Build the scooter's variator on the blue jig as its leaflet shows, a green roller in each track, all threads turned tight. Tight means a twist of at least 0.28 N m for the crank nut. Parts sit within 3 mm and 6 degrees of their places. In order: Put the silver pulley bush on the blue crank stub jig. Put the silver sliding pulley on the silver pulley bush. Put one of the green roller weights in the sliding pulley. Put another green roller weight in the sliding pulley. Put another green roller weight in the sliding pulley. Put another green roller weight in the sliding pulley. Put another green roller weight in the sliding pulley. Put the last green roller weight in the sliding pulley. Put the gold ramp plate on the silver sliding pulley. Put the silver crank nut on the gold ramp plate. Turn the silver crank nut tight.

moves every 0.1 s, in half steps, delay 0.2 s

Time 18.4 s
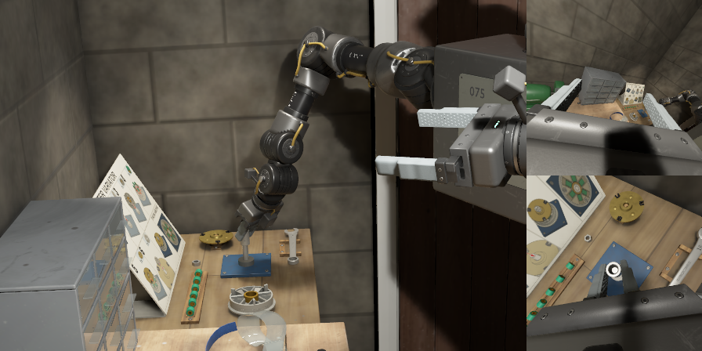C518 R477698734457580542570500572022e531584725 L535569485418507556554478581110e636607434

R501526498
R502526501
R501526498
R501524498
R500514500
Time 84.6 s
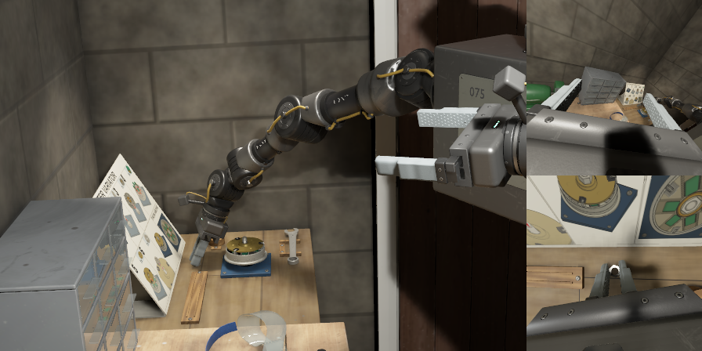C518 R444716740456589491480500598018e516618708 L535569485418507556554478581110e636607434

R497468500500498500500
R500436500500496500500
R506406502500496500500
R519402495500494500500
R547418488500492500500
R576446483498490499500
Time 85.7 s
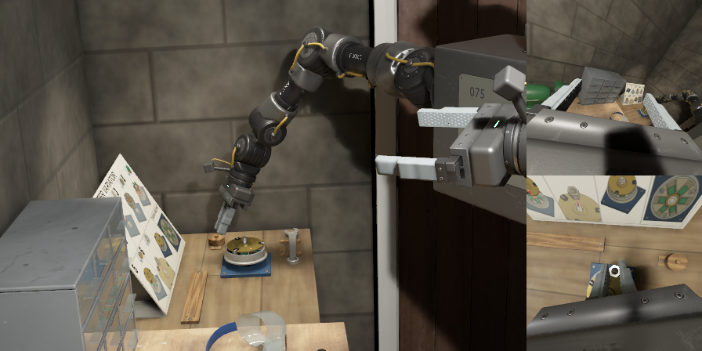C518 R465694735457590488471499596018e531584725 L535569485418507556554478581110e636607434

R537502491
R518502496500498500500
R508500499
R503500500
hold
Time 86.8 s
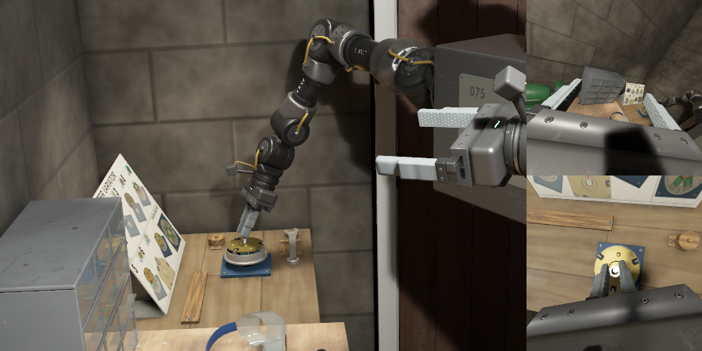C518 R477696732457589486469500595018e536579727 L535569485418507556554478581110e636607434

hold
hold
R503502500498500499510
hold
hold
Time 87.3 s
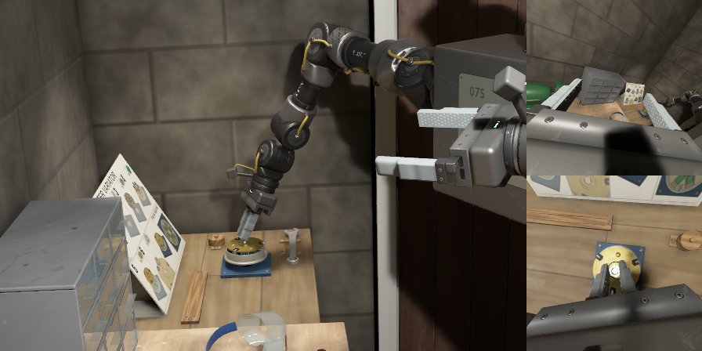C518 R477697732457589486469500595018e536580727 L535569485418507556554478581110e636607434

hold
R500500500503500492500
R502500501507500481500
R502500501511498473500
R503500500512500469500
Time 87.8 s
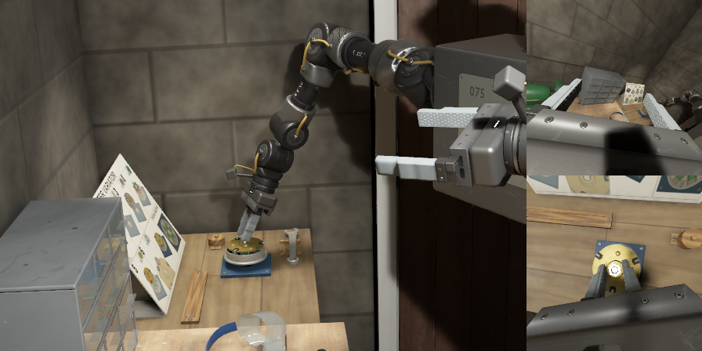C518 R477698732460591487469500595028e536580727 L535569485418507556554478581110e636607434

R504502501510500467500
R503502502510500467500
R503502502510500467500
R503502502512500469500
R503502500510480475500
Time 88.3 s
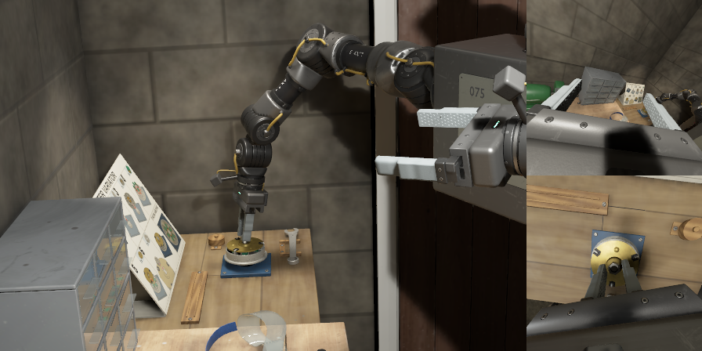C518 R478698733488599496468500595028e529584724 L535569485418507556554478582110e636607434

R501502498508444486500
R501502498504416495500
R504500501501404498500
R502500501500404500500
R500500500500402500500
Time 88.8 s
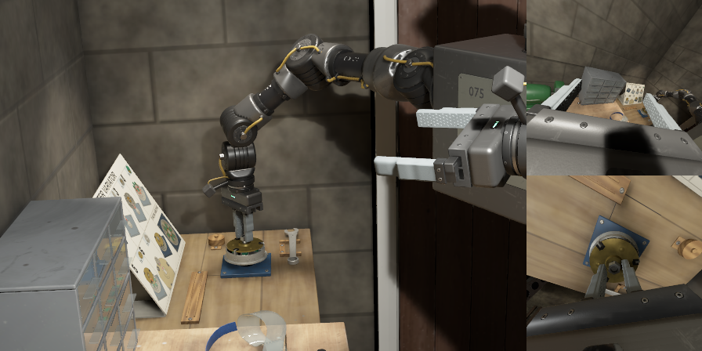C518 R478698733500600500434500575028e525588721 L535569485418507556554478582110e636607434

R498500499500420500500
R498500499500452500500
R500500500500480500500
hold
hold
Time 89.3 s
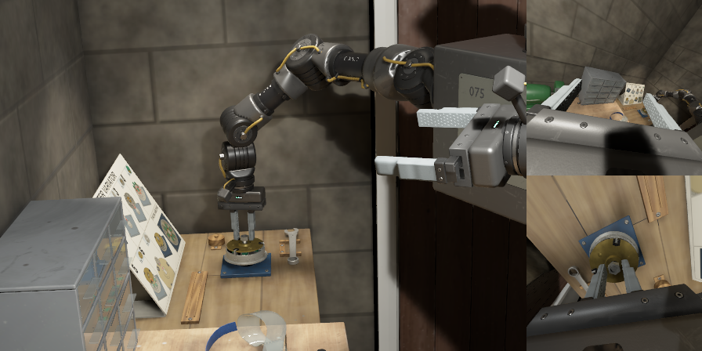C518 R478698733500600500402500521028e525588721 L535569485418507556554478581110e636607434

hold
R500500500500502500472
hold
R500500500500500500500
hold
hold
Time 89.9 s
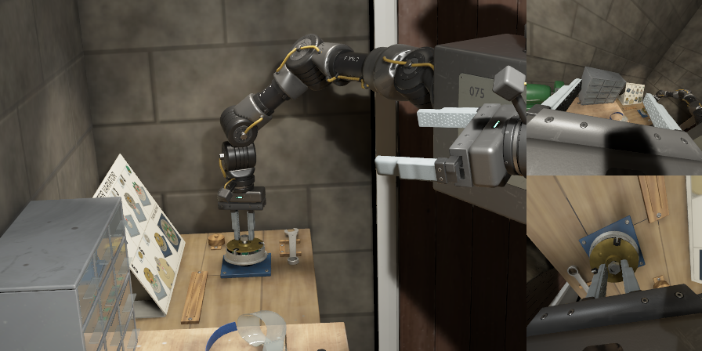C518 R478698733500600500402500520018e525588721 L535569485418507556554478581110e636607434

hold
R500500500500524500500
R500500500500566500500
R500500500500600500500
R500500500500614500500
R500500500500614500500
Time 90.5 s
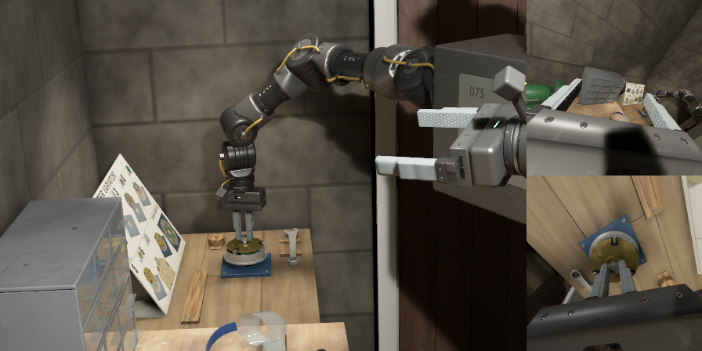C518 R478698733500600500412500547018e524588721 L535569485418507556554478581110e636607434

R500500500500614500500
R500500500500616500500
R500500500500614500500
R500500500500616500500
R500500500500616500500
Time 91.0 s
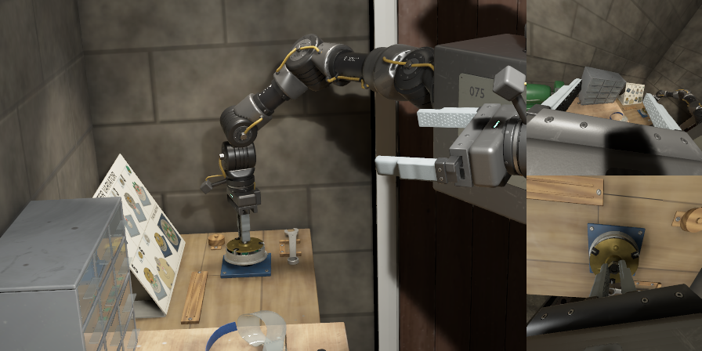C518 R478698733500600500491500600018e524588721 L535569485418507556554478581110e636607434

R500500500500616500500
R501500498500614500500
R501500498500614500500
R501500498500616500500
R501500498500616500500
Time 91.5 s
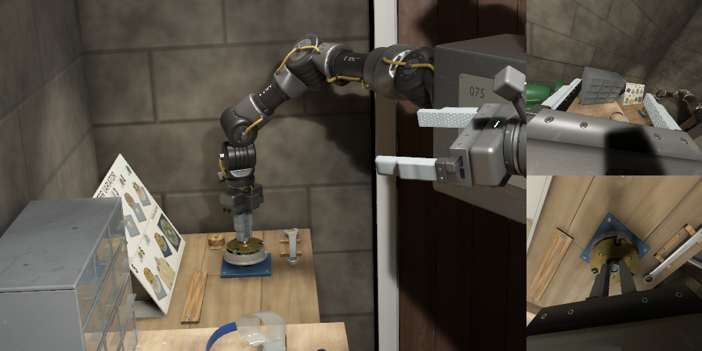C518 R478698733500600500578500562018e525588721 L535569485418507556554478581110e636607434

R501500498500614500500
R501500498500614500500
R500500500500616500500
R500500500500616500500
R500500500500614500500
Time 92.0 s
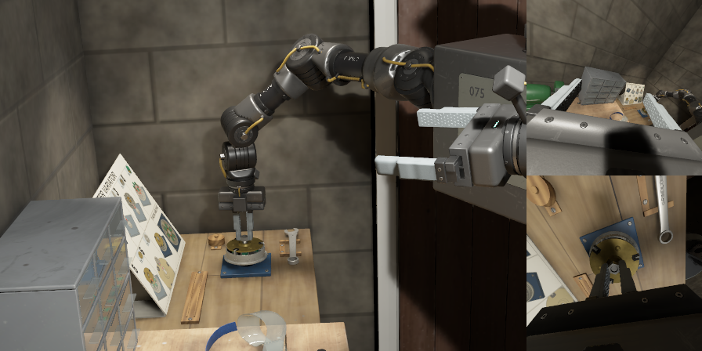C518 R478698733500600500597500478018e525588721 L535569485418507556554478581110e636607434

R500500500500614500500
R500500500500616500500
R500500500500616500500
R500500500500616500500
R500500500500616500500
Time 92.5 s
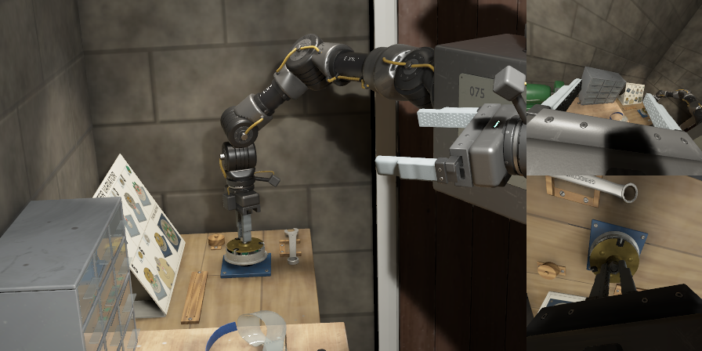C518 R478699733500600500534500406018e525588721 L535569485418507556554478581110e636607434

R500500500500614500500
R500500500500614500500
R500500500500614500500
R500500500500592500500
R500500500500550500500
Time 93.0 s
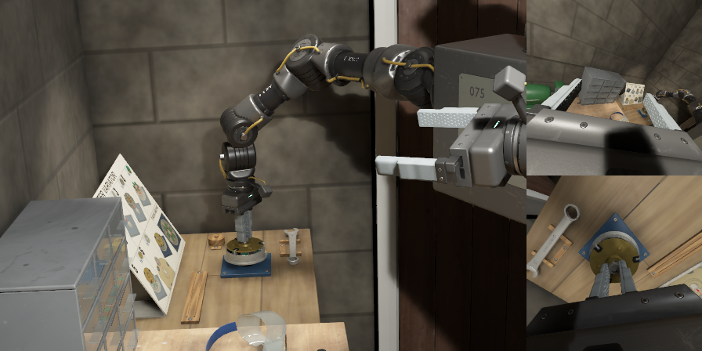C518 R478699733500600500440500420018e524588721 L535569485418507556554478581110e636607434

hold
hold
R500500500500500500500
R500500500500500500510
hold
hold
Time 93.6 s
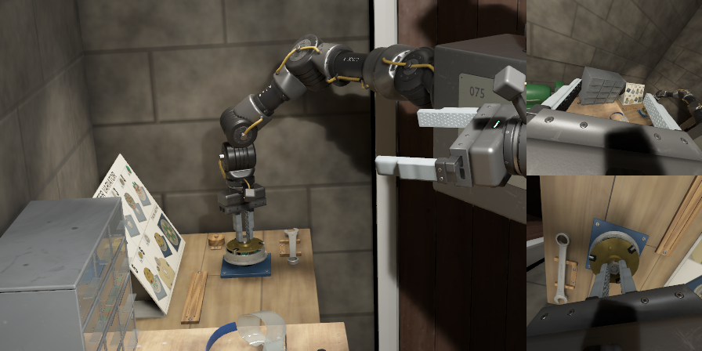C518 R478699733500600500412500452018e524588721 L535569485418507556554478581110e636607434

hold
R500500500500492500500
R500500500500456500500
R500500500500416500500
R500498500500390500500
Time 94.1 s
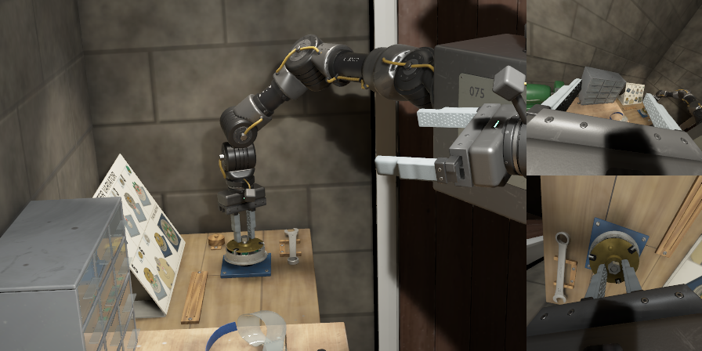C518 R478699733500600500418500442028e524588721 L535569485418507556554478581110e636607434

R500498500500386500500
R500500500500384500500
R500500500500384500500
R500500500500384500500
R500500500500384500500
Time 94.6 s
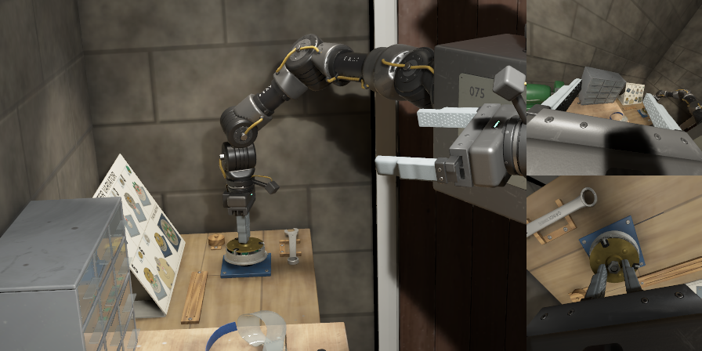C518 R478699733500600500502500400028e524588721 L535569485418507556554478581110e636607434

R501500498500384500500
R501500498500384500500
R500498500500384500500
R499498502500384500500
R502500501500384500500
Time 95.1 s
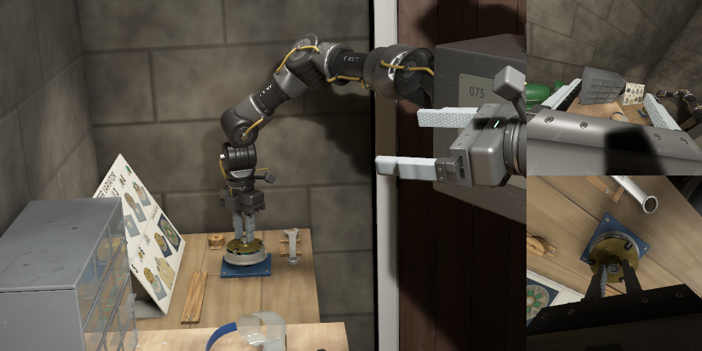C518 R478699733500600500585500447028e524588721 L535569485418507556554478581110e636607434

R500500500500384500500
R500500500500386500500
R500500500500384500500
R501500498500384500500
R500500500500386500500
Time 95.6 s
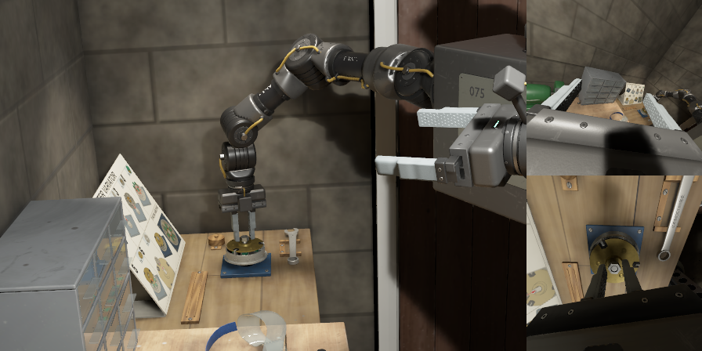C518 R478699733500600500590500543028e524588721 L535569485418507556554478581110e636607434

R500500500500384500500
R500500500500384500500
R500500500500384500500
R502500501500384500500
R500498500500384500500
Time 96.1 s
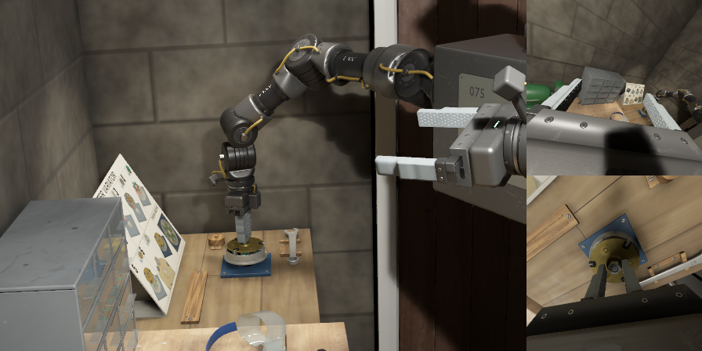C518 R478699733500600500513500599028e524588721 L535569485418507556554478581110e636607434

R500498500500384500500
R500500500500386500500
R500500500500390500500
R500500500500424500500
R500500500500464500500
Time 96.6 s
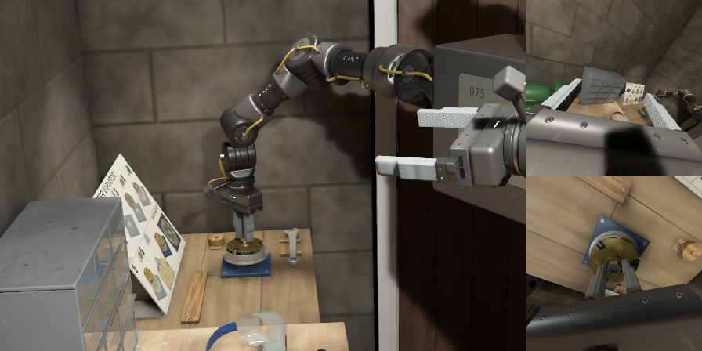C518 R478699733500600500424500565028e524588721 L535569485418507556554478581110e636607434

hold
R500500500500498500500
hold
R500500500500500500472
hold
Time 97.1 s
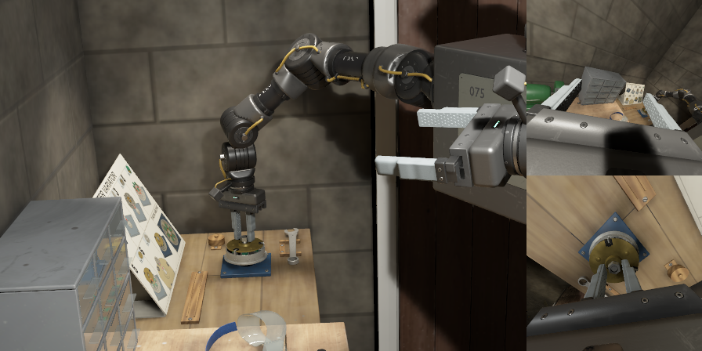C518 R478699733500600500414500551028e524588721 L535569485418507556554478581110e636607434

hold
hold
hold
hold
R500500500500524500500
R500500500500566500500
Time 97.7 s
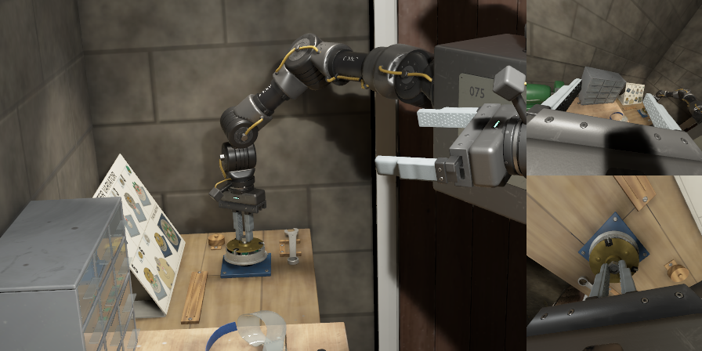C518 R478699733500600500414500552018e524588721 L535569485418507556554478581110e636607434

R500500500500602500500
R500500500500616500500
R500500500500616500500
R500500500500618500500
R500500500500616500500
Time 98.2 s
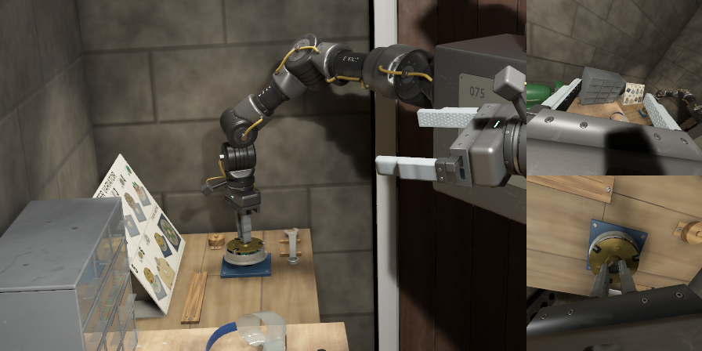C518 R478699733500600500467500594018e524588721 L535569485418507556554478581110e636607434

R500500500500618500500
R500500500500616500500
R500500500500616500500
R500500500502616501500
R500500500502616501500
